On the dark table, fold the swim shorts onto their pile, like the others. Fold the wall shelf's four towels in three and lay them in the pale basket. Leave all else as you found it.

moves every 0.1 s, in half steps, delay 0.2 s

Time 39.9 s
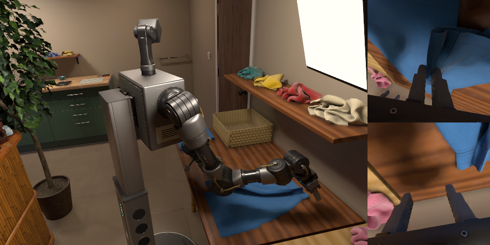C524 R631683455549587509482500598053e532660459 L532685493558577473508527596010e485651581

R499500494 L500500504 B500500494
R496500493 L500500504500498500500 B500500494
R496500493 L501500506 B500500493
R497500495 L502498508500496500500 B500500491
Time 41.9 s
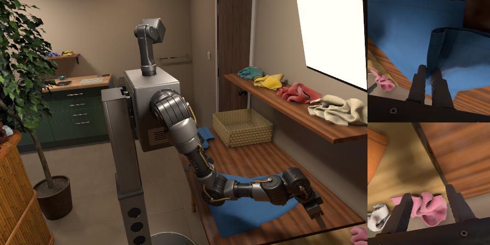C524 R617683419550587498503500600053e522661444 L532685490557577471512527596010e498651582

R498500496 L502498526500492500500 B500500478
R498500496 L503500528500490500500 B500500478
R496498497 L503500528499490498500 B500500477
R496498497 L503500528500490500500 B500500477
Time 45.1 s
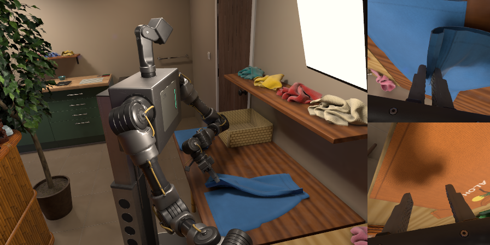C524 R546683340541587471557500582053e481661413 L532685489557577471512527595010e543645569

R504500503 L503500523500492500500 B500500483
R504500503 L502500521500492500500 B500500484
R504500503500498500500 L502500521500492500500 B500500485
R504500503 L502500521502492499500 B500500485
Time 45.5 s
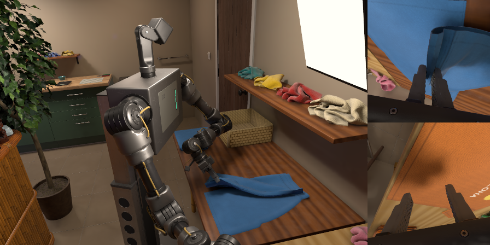C524 R538684335540587469561500579053e476661412 L532685490557577471512527595010e547644567

R505500502 L502500521502492499500 B500500486
R505498502 L501500520500494500500 B500500488
R506498504 L500500518500494500500 B500500489
R506498504 L501500515500494500500e506494504 B500500489
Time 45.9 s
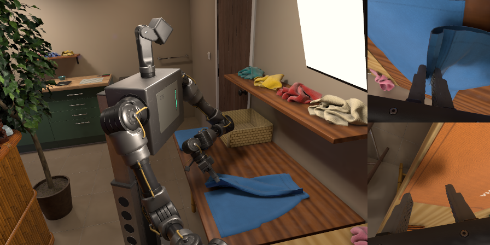C524 R532684332538587468564500577053e472661411 L532685490557577472511527596010e549645565

R504500503500498500500 L501500515500494500500e506496504 B500500490
R504500503 L503498514499496498500e505496506 B500500491
R506500504 L502500513500496500500 B500500492
R506498504 L502500513500496500500 B500500493
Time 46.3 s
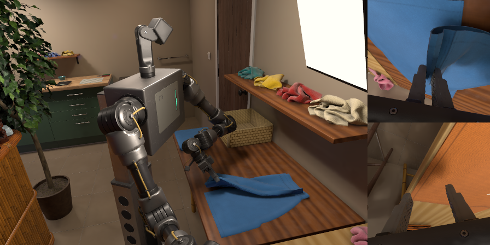C524 R527683330537587467566500575053e469661410 L532685491557577472510527596010e552644563

R506500504 L501500511500496500500 B500500494
R506500504500498500500 L500498509 B500500495
R505500502 L501498506500498500500 B500500496
R506500504 L501500506500498500500
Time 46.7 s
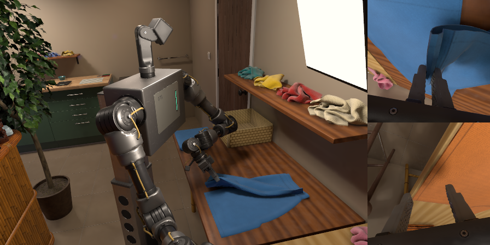C524 R525683329537587466567500574053e468661409 L532685491558577472510527596010e553644562

R508500503 L501500506500498500500 B500500499
R506500504 L499500507500498500500
R505500502
R504500503500498500500
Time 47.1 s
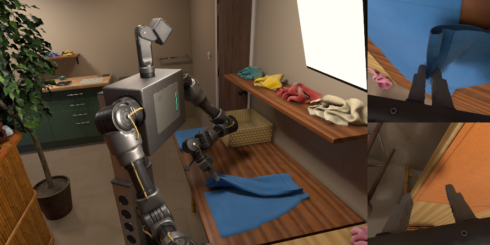C524 R525684329537587466567500574053e467661409 L532685492558577473509527596010e554644562

hold
hold
L501500497
L503500479502498504500
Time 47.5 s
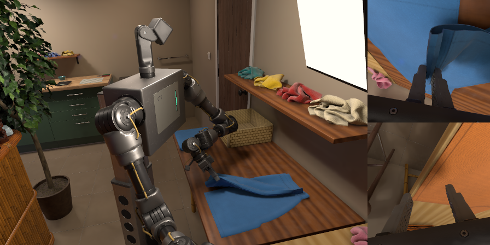C524 R525684329537587467566500575053e467661409 L532685493558577473509527596010e554644563

L506502459504496507500
L507504447503496510500
L506506445503496510500
L505506446503496510500
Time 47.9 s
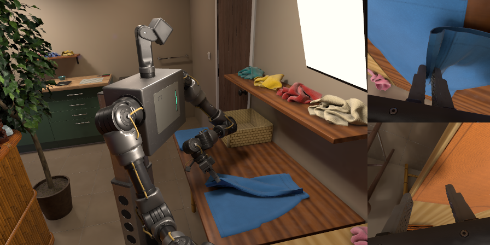C524 R525684329537587467566500575053e467661409 L532685489556579475507526596010e552646561

L506506448504496509500
L506506450504496509500
L507508452503496510500
L506510453503496510500
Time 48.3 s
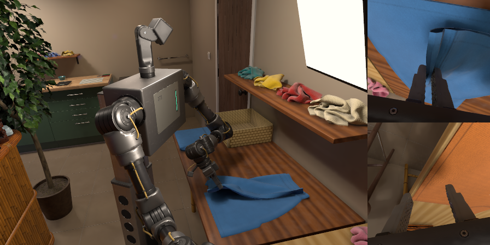C524 R525684329537587467566500575053e467661409 L534686478551583479502523597010e545651556

L506510454503496510500
L505510455504496507500
L505510455503498505500
L505512455503498505500
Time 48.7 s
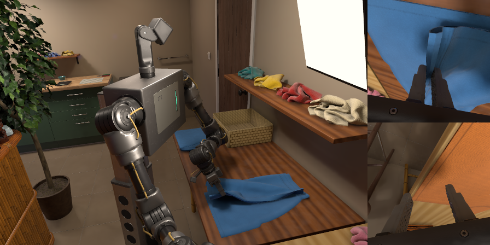C524 R525684329537587467566500575053e467661409 L535688468546587483497520598010e537656549

L506516457503500505500
L506518459503500505500
L506520459502500504500
L505520460502500504500
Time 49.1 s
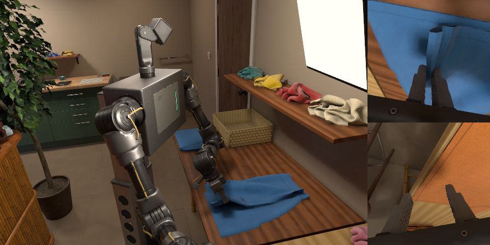C524 R525684329537587467566500575053e467661409 L536691460542590486495518598010e532658541

L506520462504500503500
L505520464504500504500
L503518465503500505500
L504516467503500505500
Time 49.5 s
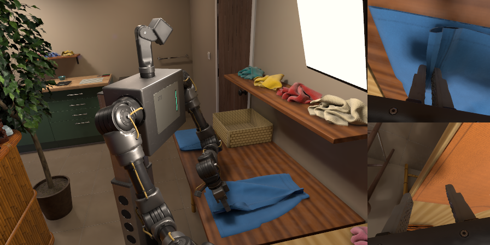C524 R525684329537587467566500575053e467661409 L537695452540591488494515599010e528659534

L503514470
L502512472501500502500
L501508475
L502506477
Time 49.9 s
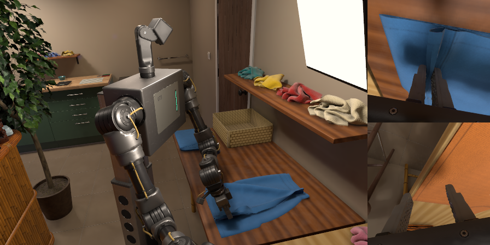C524 R525684329537587467566500575053e467661409 L538699445537593490494513599010e524658527

L502504481
L500502487
hold
hold
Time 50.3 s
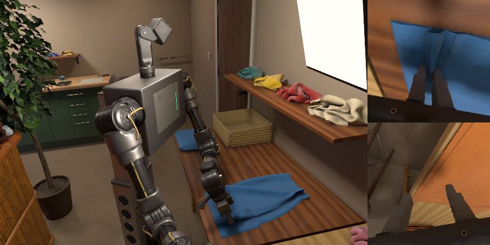C524 R525684329537587467566500575053e467661409 L539700440536593491494513599010e523657523

hold
L501500497499502498510
L501502493
L500502491498504496500
L499502489498504496510
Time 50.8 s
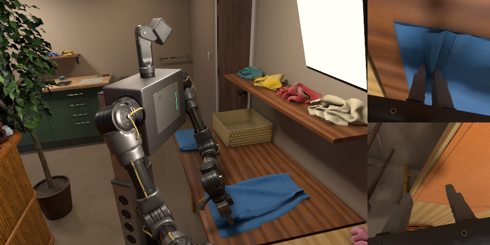C524 R525684329537587467566500575053e467661409 L539700439537593490494513599014e523657522

L501500488498504496500
L502500486496504497508
L503500483496504497500
L503500483496504496500
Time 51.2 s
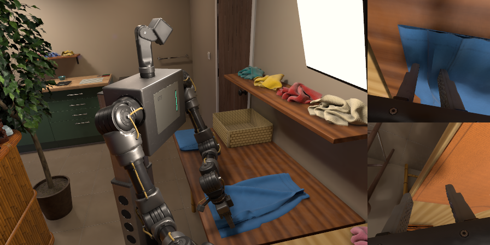C524 R525684329537587467566500575053e467661409 L539701437539592488497514599030e524656521

L505498478496504496500
L505498475494504496500
L506498468494504496500
L506500463493502495500
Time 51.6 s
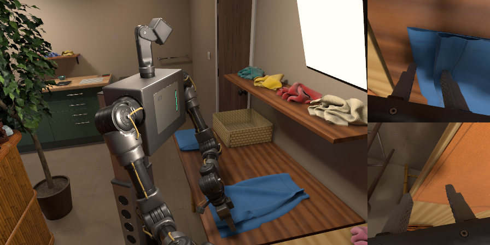C524 R525684329537587467566500575053e467661409 L539701434541590485500517599038e526655519

L507498461493502495500
L507498461491504495500
L508498462492504497500
L507498465494504496500
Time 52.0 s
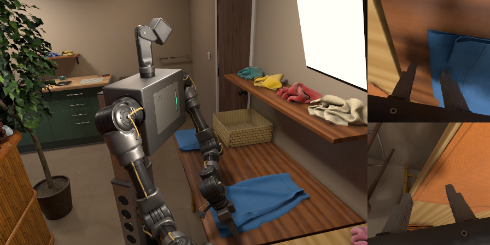C524 R525684329537587467566500575053e467661409 L541701427543588480502521598038e527653515

L505496471494502496500
L505496478493502495503
L504494485493502495500
L504488494494502496507
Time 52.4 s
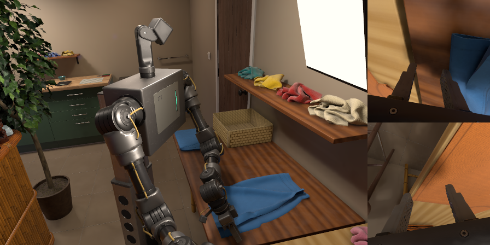C524 R525684329537587467566500575053e467661409 L542700419545586475505525597038e527650511

L504470498496502497500
L504452500496500497504
L505434502498500496500
L507428501498500496500
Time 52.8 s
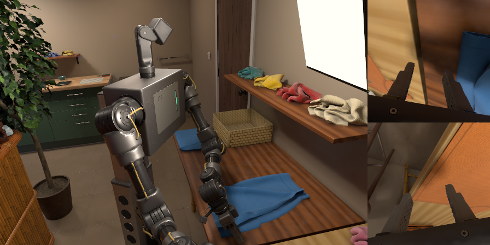C524 R525684329537587467566500575053e467661409 L543697417547583471507529595045e529649510

L504450500
hold
hold
L500500500
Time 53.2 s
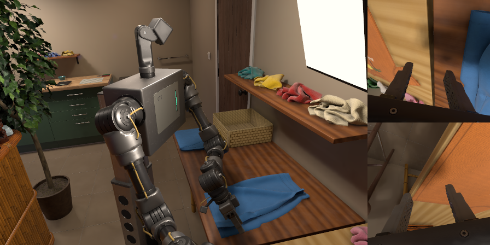C524 R525684329537587467566500575053e467661409 L544685418548582470508530595049e532648510

hold
R500498518500496500497 L507496514
R500496549500488500500 L519488538502498499500
R502496575500482500500 L528482557504496500497
R502494586500482500500 L534480564507496501500
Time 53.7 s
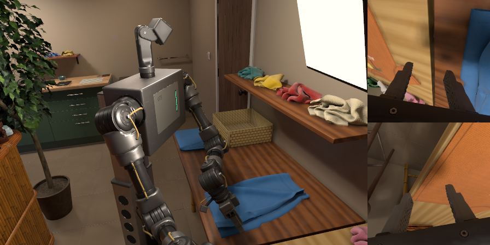C524 R525684330537587467566500575053e468661410 L544685418549582470508530595049e532648511

R502496568500486500500 L527484549
R502500535500492500500e502504535 L514492524
R499502507e489504510
Re485506501
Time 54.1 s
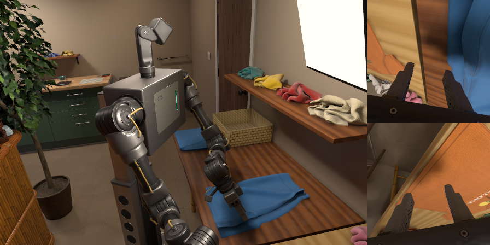C524 R526682345541586471557500582050e472662424 L550681429549583473506527596046e536650519

hold
Re487504495
R501498502500500500497
R501500524500494500497e486506512 L508496516502498499500
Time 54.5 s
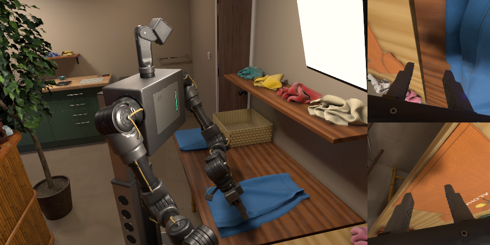C524 R526683346542587472556500583050e470663425 L550681430549583474506527596046e536650520

R502500553500488500497e489506537 L520490537504498500500
R503498556500488500500e486506536 L523488538
R501496533e487504515
Re488504495 L503498505
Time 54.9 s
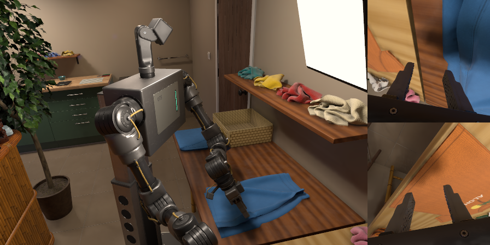C524 R526683350543587474552500585047e468664428 L552680433549583476505525597046e537650522

hold
R500502504500496500500e489504492 L504500503502498499500
R503500538500490500500e484504512 L517494525
R506498571500484500500e478506536 L528490544504496500497
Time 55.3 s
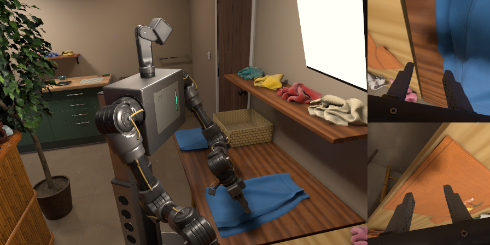C524 R526682354543587475550500587047e466664430 L554679435549584476505525597046e537651524

R505498587500482500500e478506551 L535490552507496501497
R504498585500480500497e478504551 L536492549507496501500
R505500582501478502500e472504543 L536496545505496502500
R505502582501478502500e467504532 L537498542505496502500
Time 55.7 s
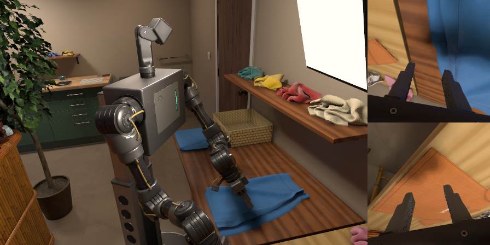C524 R527682365546586479542500591047e462665435 L559678442550584479503522597043e538652528

R506502584501478502500e466506526 L536500540506496504500
R506502584502478504500e462506514 L536500540507496505500
R506502584502476504500e464504509 L536500540508496507500
R506504584500476504500e468502512 L535500539508496507500
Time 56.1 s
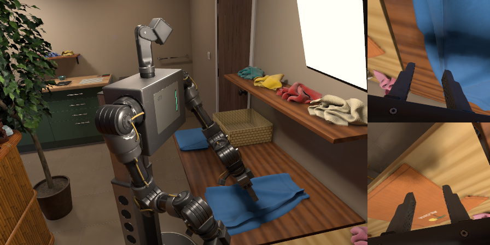C524 R528683382547587486528500596044e455667442 L566677451548586484500518598043e538654534

R508506583500476504500e473502518 L536500536507496505500
R510506584502476504500e479500517 L537500535507496505500
R510506584502476504500e482500518 L537500535509496505500
R510506584502476504500e483500515 L537500533508496507500
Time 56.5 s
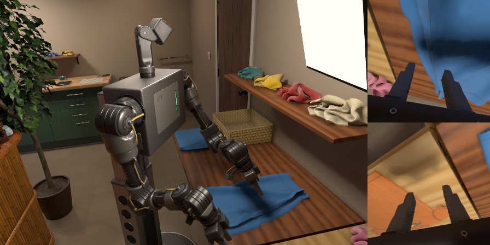C524 R529683399546589493512501599044e447667443 L573677458545589489497513599043e536655536

R509508585502476504500e485500514 L537500531508496507500
R510508582502476504500e488498512 L536500527507496505500
R510508584502476504500e493498512 L537500526507498505500
R510508575502480504500e495500509 L534500523507498505500
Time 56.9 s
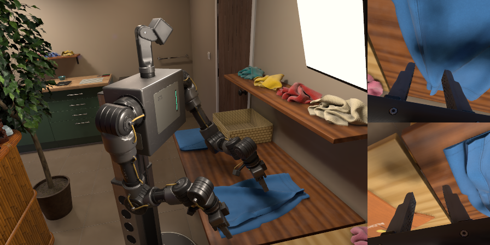C524 R531685416544590501496501600044e443668445 L580677465540591495494508599043e535656536

R505504547501488502500e497500508 L521500514
hold
L500500500
L500500500
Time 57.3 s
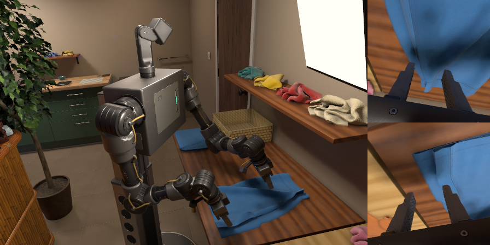C524 R533686429542591507483500599044e442667446 L587677470537593500492503600043e536655535

R500500500500500500505 L501500502500500500505
R505500506501508502500 L504500504500506500500
R510500515502520504509 L508502507501516502508
R512500519502528504500 L513502509503524501500
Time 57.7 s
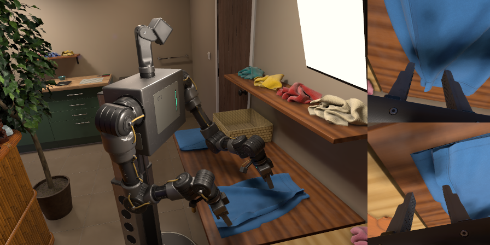C524 R533686430542591507483500599044e442667447 L587677470537593500492503600043e536655536

R511502522504530503504 L513502509503528501504
R511502522504530503500 L513502509503528501500
R512502523504530504505 L512504507501526502504
R509502522504530504500 L512504507501526502500
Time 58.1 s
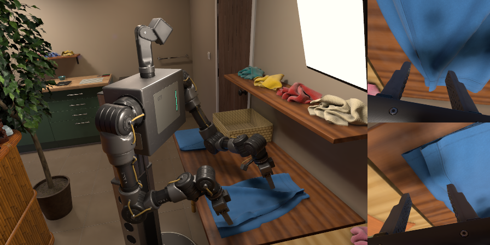C524 R535686433540592502499499600057e442668433 L589678471536593496506502600055e533656536

R510502520504530504504 L511506508503526501504
R509502518503528505500 L512506507503526501500
R507502519503530505504 L512508505503526501504
R507502519504530504500 L510510506504528503500
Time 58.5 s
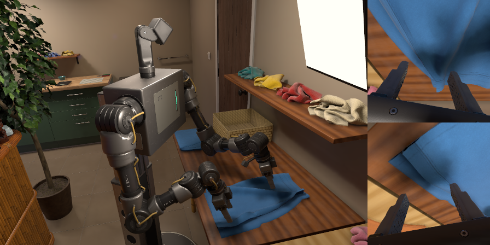C524 R537687437537593495520497598066e448667421 L591679473534594490525501597063e529658535

R507502519504530503505 L510508506501528502504
R507502519504530504500 L512508505501526502500
R508502516503530505504 L511510504503526501504
R506504517503530505500 L509512505503526501500
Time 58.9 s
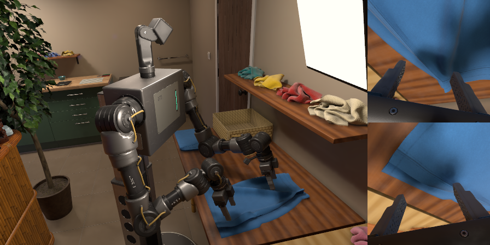C524 R538687441533594490540496591075e455665416 L594680474530594486543500590071e525659531

R506504517504530503504 L508510503503526501504
R505504515504530503500 L508512503503526501500
R505504515504530504505 L507510501503526501504
R504504513503528505500 L508512503501526502500
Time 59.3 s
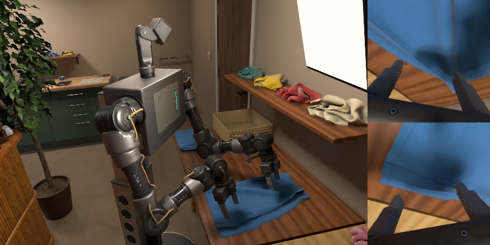C524 R540688444527595485559496581083e462663415 L596683475526595482558499581079e523659527

R504504513503530505504 L508512503502526504504
R504504512503530505500 L508514503504526503500
R504506512504530504504 L507514501503526501504
R502506513504530503500 L505514502503526501500
